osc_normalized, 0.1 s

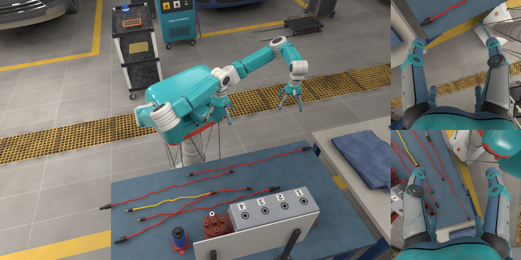R 290 13 344, 0 0 -100, 0 100 0, 126, tips 0 -73 123, 72 0 123, 0 72 123, -72 0 123. L 384 406 274, 0 0 -100, 0 -100 0, 126, tips 0 73 123, 73 0 123, 0 -73 123, -73 0 123. Base. Camera 1020 -561 1213, -60 35 -72, 56 82 -6

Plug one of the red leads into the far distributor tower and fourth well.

[0.000, 0.000, 0.000, 0.000, 0.000, 0.000, -1.00, 0.000, 0.000, 0.000, 0.000, 0.000, 0.000, 0.000, 0.000, 0.000, 0.000, 0.000, 0.000, 0.000, 0.000, 0.000, 0.000, 0.000, 0.000, -1.00, 0.000, 0.000, 0.000, 0.000, 0.000, 0.000, 0.000, 0.000, 0.000, 0.000, 0.000, 0.000, -0.008, 0.012, -0.072]
